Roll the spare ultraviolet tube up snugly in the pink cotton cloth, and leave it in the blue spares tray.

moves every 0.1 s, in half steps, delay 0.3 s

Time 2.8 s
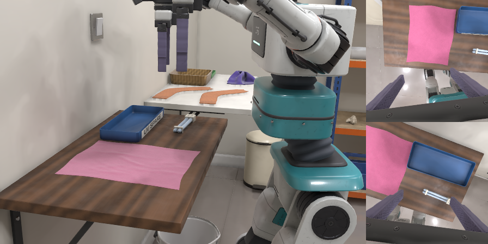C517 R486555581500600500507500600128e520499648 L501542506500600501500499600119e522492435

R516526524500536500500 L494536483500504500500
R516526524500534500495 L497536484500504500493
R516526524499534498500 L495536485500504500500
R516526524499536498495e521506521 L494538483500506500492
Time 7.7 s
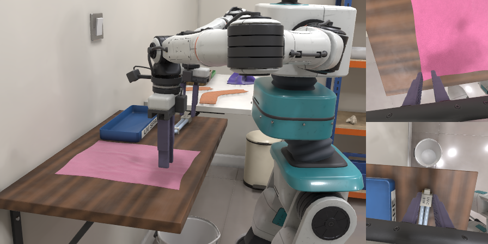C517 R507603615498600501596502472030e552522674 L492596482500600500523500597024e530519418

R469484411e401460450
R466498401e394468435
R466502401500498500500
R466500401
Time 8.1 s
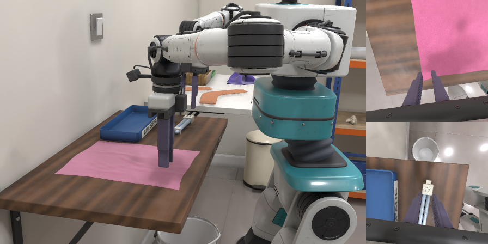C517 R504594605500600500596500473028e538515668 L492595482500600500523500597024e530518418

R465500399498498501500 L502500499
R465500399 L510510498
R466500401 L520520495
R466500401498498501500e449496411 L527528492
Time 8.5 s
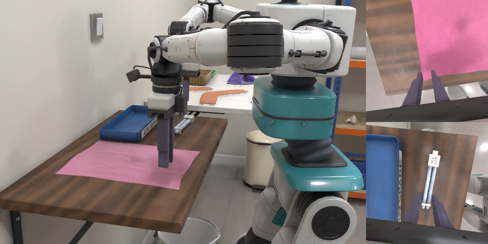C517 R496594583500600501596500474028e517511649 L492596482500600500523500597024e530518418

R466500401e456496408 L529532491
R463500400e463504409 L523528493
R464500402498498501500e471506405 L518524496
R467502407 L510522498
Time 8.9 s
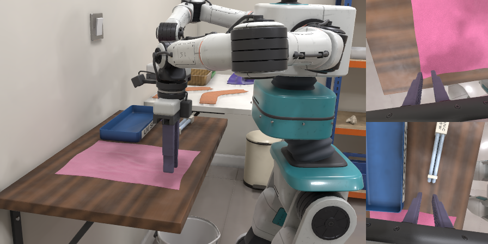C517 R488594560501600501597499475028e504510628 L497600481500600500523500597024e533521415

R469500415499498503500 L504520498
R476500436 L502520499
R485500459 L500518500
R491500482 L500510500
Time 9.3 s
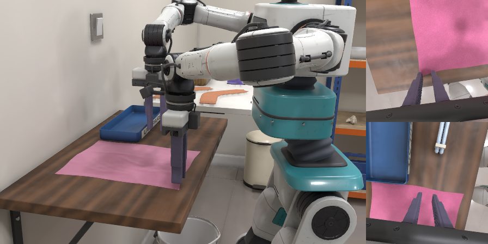C517 R481594539501600501597499476028e499512607 L500606480500600500523500597024e534523414

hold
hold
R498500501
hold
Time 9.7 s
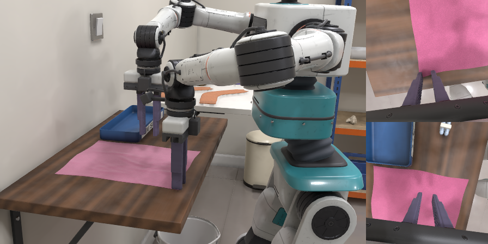C517 R478594531500600501597500476028e498513602 L500608480500600500523500597024e534524414

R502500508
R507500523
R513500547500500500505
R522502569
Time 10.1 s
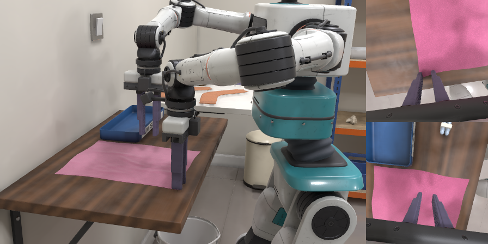C517 R478594531500600500597500476028e498513603 L500608480500600500523500597024e534524414

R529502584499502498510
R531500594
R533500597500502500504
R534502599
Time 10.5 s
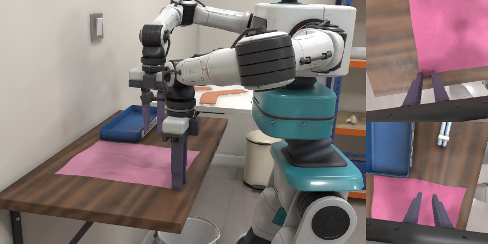C517 R482594543500600500597500476032e501511618 L500608480500600500523500597024e534524414

R534502599502502499504e546496591
R534502599e553496588
R532502600501502497504e562498584
R534502599501504497500e570504582
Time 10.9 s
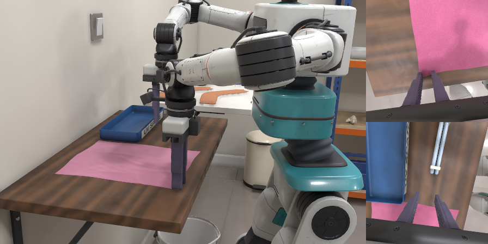C517 R490594565499600499597501475046e510511639 L500608480500600500523500597024e534524414

R533500597502504499505e575516578
R533500597e584518575
R532502595502502499503
R530502590
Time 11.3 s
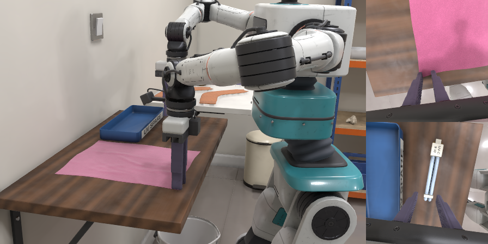C517 R497594587499600499596500472055e526512659 L500608480500600500523500597024e534523414

R524502575
R517500554
R508500531
R503500512
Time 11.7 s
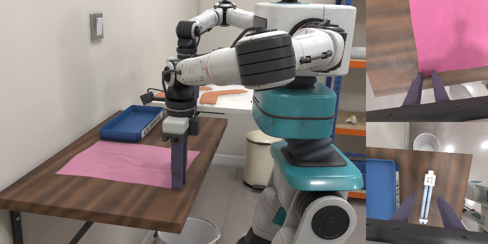C517 R505595607499600499596501471058e546518672 L500608480500600500523500597024e534523414

R501500502502502499503
hold
hold
hold
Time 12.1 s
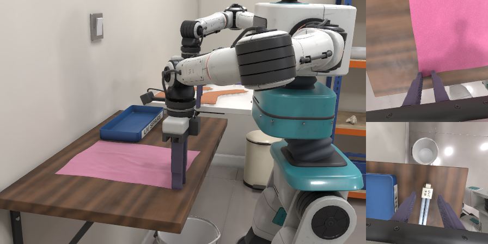C517 R507595613499600500596500471058e551519674 L500608480500600500523500597024e534523414

hold
hold
hold
R498514501
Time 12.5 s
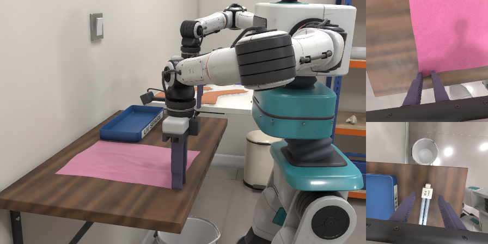C517 R507595613500600500596500471061e551519674 L500608480500600500523500597024e534523414

R497530499
R499540498499498498500
R499544498
R499540498
R499530498
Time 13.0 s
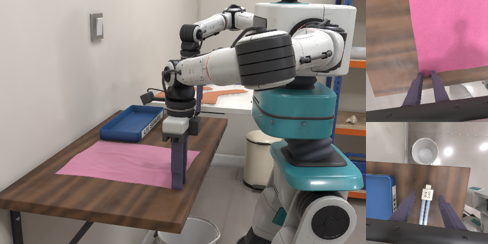C517 R506600613500600500596500471061e549520673 L500608480500600500523500597024e534523414

R502516499
hold
hold
R500500500500500500466
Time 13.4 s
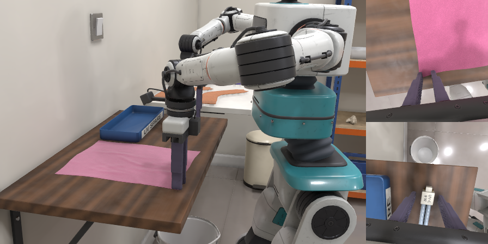C517 R506607613500600500596500471061e548522673 L500608480500600500523500597024e534523414

hold
hold
hold
hold
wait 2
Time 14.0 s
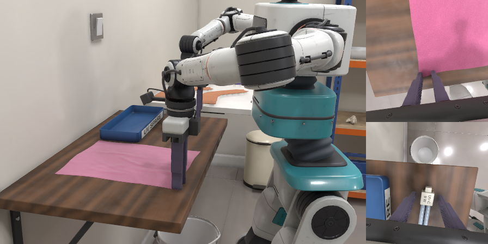C517 R506607613500600500596500471055e548522673 L500608480500600500523500597024e534523414

hold
R498496501500500500493
R498484501500500500504
R498468496
R495448485e491478495
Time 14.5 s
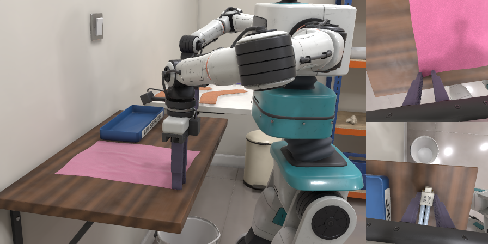C517 R506607613500600500596500471033e548522673 L500608480500600500523500597024e534523414

R490436469e474470488
R479456441e439466469
R471484416502498499500
R465496404 L500504500
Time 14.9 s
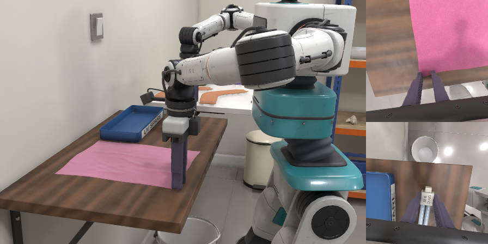C517 R505596609500600500596500471033e546518672 L500608480500600500523500597024e534523414

R466500401498498501500
R467500403
R467500403498498501500e428484419
R467500403498498501500
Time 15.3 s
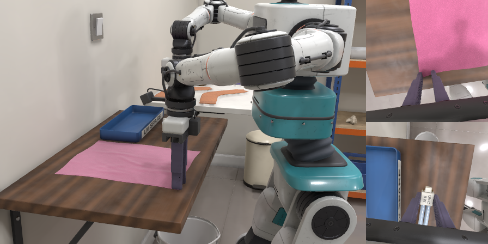C517 R498594589501600501596500473033e524512657 L500608480500600500523500597024e534524414

R465500404498498501500
R467502403498498501500
R467500403
R465500404498498501500
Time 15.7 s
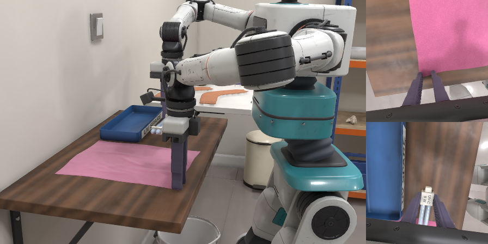C517 R491594568501600501596499474033e509510638 L500608480500600500523500597024e534524414

R465500404
R468500409499498503500
R470500419e488504424
R478500440496498502500e494500441
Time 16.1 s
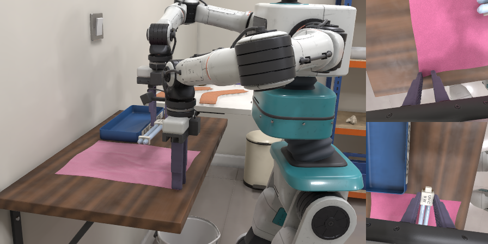C517 R483594546501600501597499475033e500512617 L500608480500600500523500597024e534524414

R484500461e498502468
R490500483
R496500495
hold
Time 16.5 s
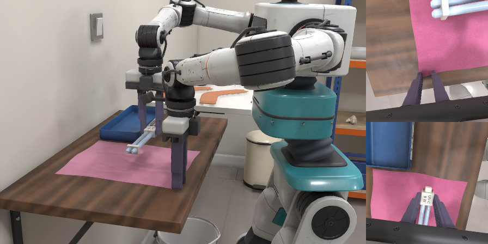C517 R479594532501600500597499476033e498512603 L500608480500600500523500597024e534524414

hold
R498510501
R498524501
R500536500
R502542499
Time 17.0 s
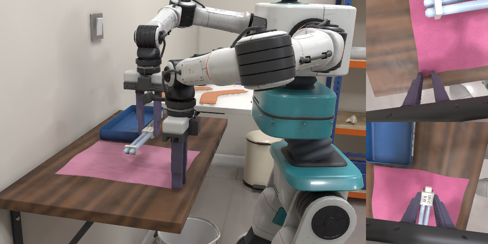C517 R478594531500600499597500476033e498513602 L500608480500600500523500597024e534523414

R501538502
R500528500
R498520501
R498518501501500502517
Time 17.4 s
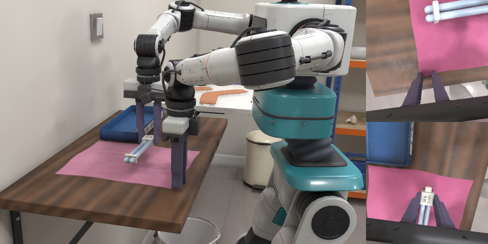C517 R478602531500600500597500476033e498517602 L500608480500600500523500597024e534523414

hold
hold
R500500500
hold
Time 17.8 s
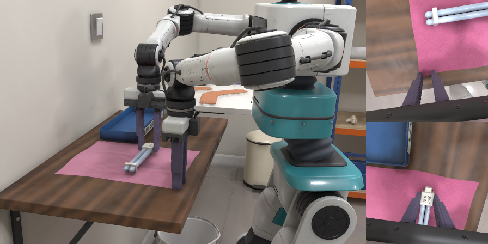C517 R478607531500600500597500476033e497519601 L500608480500600500523500597024e534523414

hold
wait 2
R500484500
R502468499500498500500
R509456500500494500500
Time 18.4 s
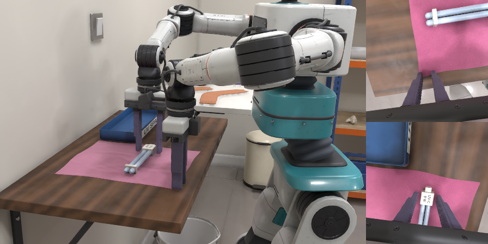C517 R478607531499600500597500476050e498519601 L500608480500600500523500597024e534523414

R514454502502488499497
R514470502501478497500
R513488500499470498500
R513498500500466500500
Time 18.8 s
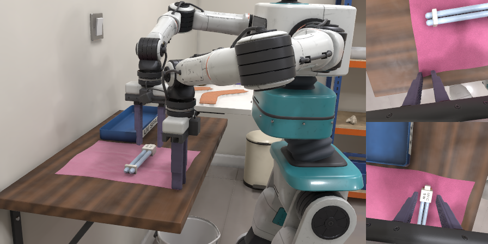C517 R479599531499600500598501480050e498515603 L500608480500600500523500597024e534523414

R516500501500466500496
R519500502500466500500
R520500504500466500497
R521500501500466500500
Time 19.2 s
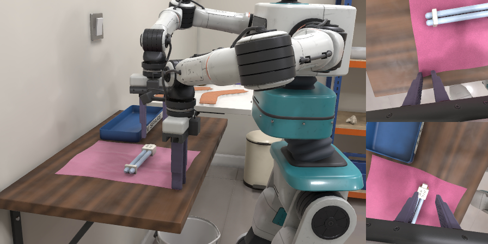C517 R483596532500600500600500503043e498514604 L500608480500600500523500597024e534523414

R521500501500464500500
R521502501502464499500
R519502502502466499496
R521500501499466498500
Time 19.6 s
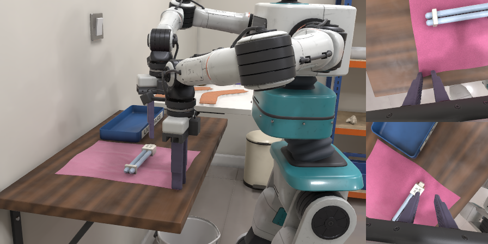C517 R487596532499600500596501530040e498514606 L500608480500600500523500597024e534523414

R521500503499466498500
R521500503500466500500
R521500501500466500495
R519500502500466500500
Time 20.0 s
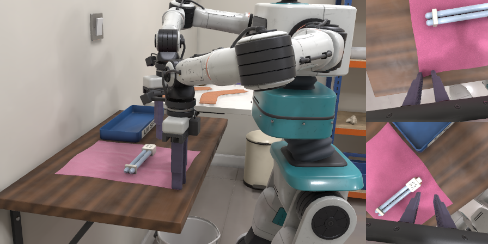C517 R492596533500600500584500554036e498515606 L500608480500600500523500597024e534523414

R519500502500466500500e501496502
R521500501500466500500e501494497
R521500503502466499496
R521502501502466499500
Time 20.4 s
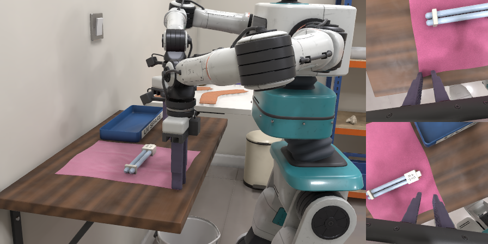C517 R497596533500600500566500575031e498514607 L500608480500600500523500597024e534524414

R521502501500466500500
R519500502500468500500
R517500503499472498497
R512500501499478498500
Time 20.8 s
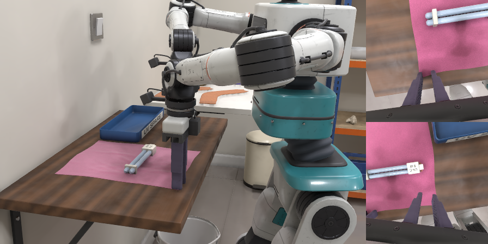C517 R501596533500600500544500590027e498514607 L500608480500600500523500597024e534524414

R509500500500484500500
hold
hold
hold
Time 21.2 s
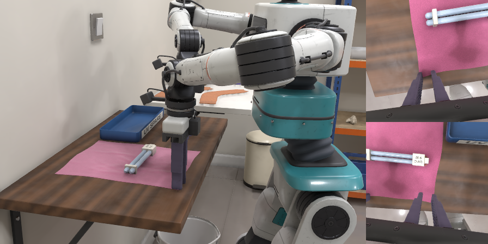C517 R505596534500600500525500597024e498514608 L500608480500600500523500597024e534524414

R508510498
R518522496
R528532493
R531536492
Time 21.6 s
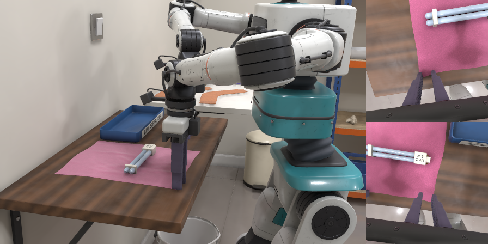C517 R505596534500600500524500597024e498515607 L500608480500600500523500597024e534524414

R523534493
R514528498
R506524499
R499522498500500500492 L501504502500500500490
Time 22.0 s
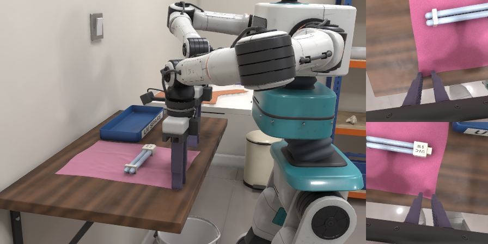C517 R511603532500600500524500597024e498518604 L500608480500600500523500597024e534524414

R496514491 L502504508500500500490
R498504486500500500490 L505504515
R497502488 L504504514
R498504492 L503504507
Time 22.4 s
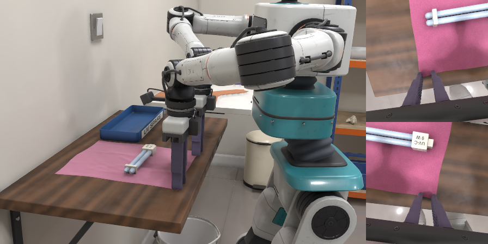C517 R512608532500600500524500597024e497521602 L500608480500600500523500597024e533524415

L502504504
hold
R500504500499500498493 L500504500499500498493
R500502500499500498493 L500504500499500498493
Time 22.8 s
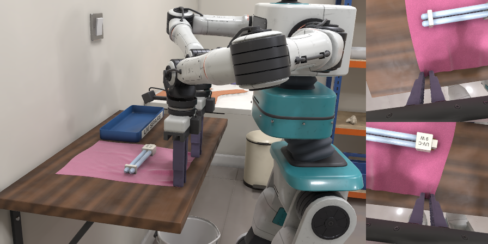C517 R512608530499600500524500597014e497521600 L501608482500600500523500597014e532524416

R500504500500500500495 L500504500500500500495
hold
hold
hold
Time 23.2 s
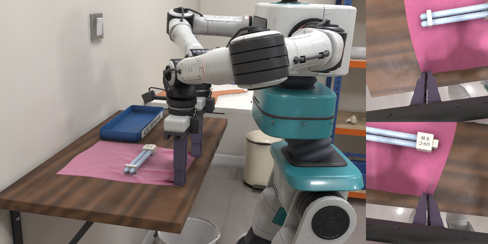C517 R512608529500600500524500597004e497521601 L501608482500600500523500597004e532524416

L501504497
hold
hold
hold
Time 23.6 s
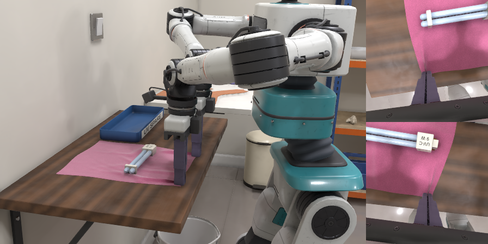C517 R512608529499600500524500597001e497521601 L501608483499600500523500597001e532524416

R492488502 L494488501
R484470503 L486470502
R474448506 L474448506
R467434509 L464432508
R455434513 L454430511
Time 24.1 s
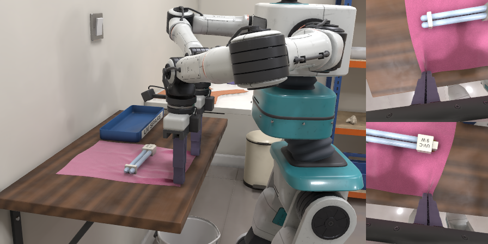C517 R510605530500600500524500597001e497520602 L499605483500600500523500597001e531523416

R444440513 L444438513
R434452516e506474517 L433450517
R428466516 L424464518
R422484517 L418482519e457486545
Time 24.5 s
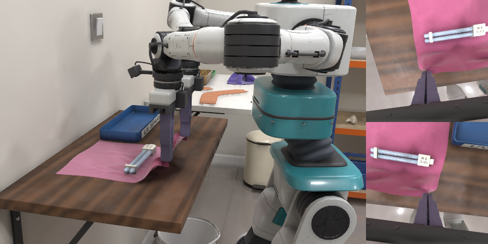C517 R500591532500600500524500597001e499513607 L489590485500600500523500597001e527517420

R420500518 L416502518e456496547
R424522518 L422524517e460506546
R433540517 L432542515
R454550511 L452552512
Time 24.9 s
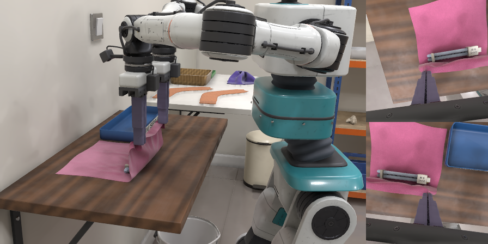C517 R483586536500600500524500597001e499512610 L472586489501600500524500597001e517515430

R476550505 L476556505
R489544501 L491550500
R497534499500500500523 L500538500501500502523
R500520500 L503520501
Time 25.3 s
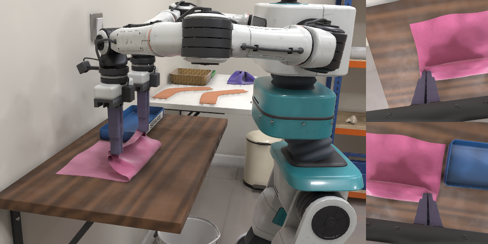C517 R473597539500600500524500597001e498518609 L461596492501600500523500597001e511519437

R500506500 L502506499500500500500
hold
hold
hold
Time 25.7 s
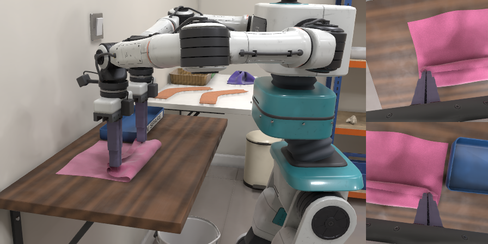C517 R472601539500600500524500597012e498521608 L461601492500600500524500597014e511522437

hold
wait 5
R487500506 L485500501
R471500514 L468500502
R449498524501500502500 L446498503499500503500
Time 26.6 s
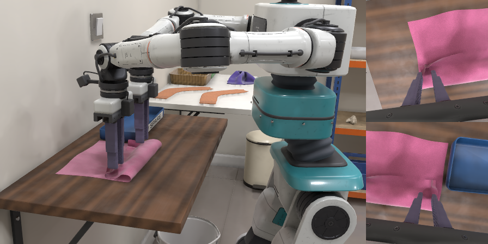C517 R472601539500600500524500597024e498521608 L461601492500600500524500597024e511522437

R431494528501500506500 L426492507501500506500
R415488527502500514500 L413488513504500514500e478496542
R406484525505500520500 L407484520505500520500
R407482524506500522500 L410482521504500522500
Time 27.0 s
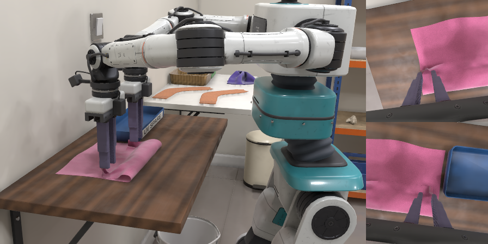C517 R464601543499600500524500597024e498521609 L452601492499600500523500597024e507523444

R417484522505500520500 L420486518503500521500
R438488514502500514500 L438488514503500516500
R458492509502500510500 L460492508502500510500
R480496505 L479496503
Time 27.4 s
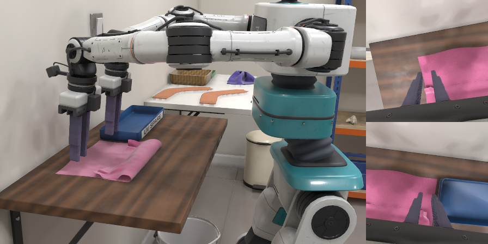C517 R444598549486599504524500597024e498520606 L432598497486599504523500597024e503523453

hold
L500500500499500503500
R500500500 L500500500
hold
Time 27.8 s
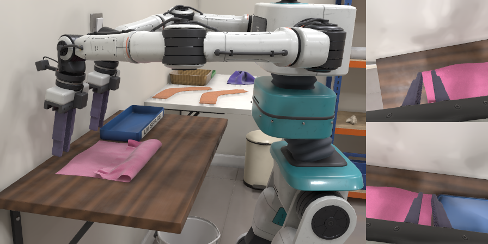C517 R436596550480598505524500597024e498520604 L425596498481598505523500597024e502524456

R500504500 L500502500
R500518500 L498516501
R500532500 L497532499
R499540498 L497540499
